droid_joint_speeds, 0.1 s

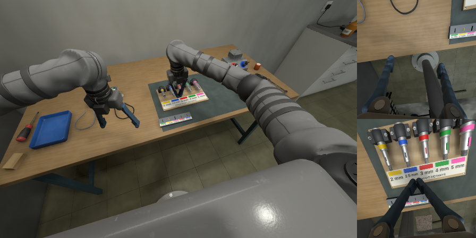R joints 71 25 -68 75 109 -123 85, 630 -164 81, 3 -5 -100, 5 -100 5, 0. L joints 87 40 -83 118 129 -117 103, 440 135 161, 0 0 -100, -25 -97 0, 124. Camera 91 -19 596, 58 -15 -80, -26 -97 0

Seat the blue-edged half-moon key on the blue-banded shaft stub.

[0.12, -0.46, 0.09, -0.92, -0.46, 0.33, -0.66, 1.00, 0.00, 0.00, 0.00, 0.00, 0.00, 0.00, 0.00, 0.00]
